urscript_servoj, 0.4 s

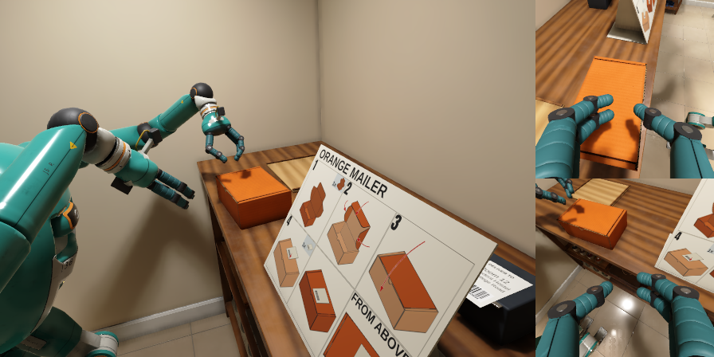R joints 70 93 -2 136 98 -77 125, 443 -200 1048, 55 38 -74, 57 -82 0, 32, tips 0 -25 145, 12 24 147, -12 24 147. L joints 92 63 -30 92 -78 80 -116, 593 122 1010, 21 -65 -73, -96 -28 -2, 26, tips 0 21 142, 12 -23 145, -12 -22 144. Torso joints 368. Base. Camera 485 -886 1333, 19 91 -37, 97 -24 -8
servoj([1.2217, 1.6298, -0.0303, 2.3714, 1.7129, -1.3372, 2.1729]) # right
rq_move(190) # right
set_thumb([0.000, -0.025, 0.145]) # right
set_index([0.012, 0.024, 0.147]) # right
set_middle([-0.012, 0.024, 0.147]) # right
servoj([1.6050, 1.1049, -0.5297, 1.6064, -1.3627, 1.4024, -2.0203]) # left
rq_move(202) # left
set_thumb([0.000, 0.021, 0.142]) # left
set_index([0.012, -0.023, 0.145]) # left
set_middle([-0.012, -0.022, 0.144]) # left
set_torso([0.368])
set_base([0.000, 0.000, 0.0000])

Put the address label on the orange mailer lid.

servoj([1.2202, 1.6300, -0.0294, 2.3712, 1.7130, -1.3366, 2.1723]) # right
rq_move(189) # right
set_index([0.012, 0.025, 0.147]) # right
set_middle([-0.012, 0.024, 0.146]) # right
servoj([1.6703, 1.0888, -0.5319, 1.5224, -1.3474, 1.4547, -2.0513]) # left
rq_move(163) # left
set_thumb([0.000, 0.032, 0.145]) # left
set_index([0.012, -0.031, 0.147]) # left
set_middle([-0.012, -0.031, 0.147]) # left
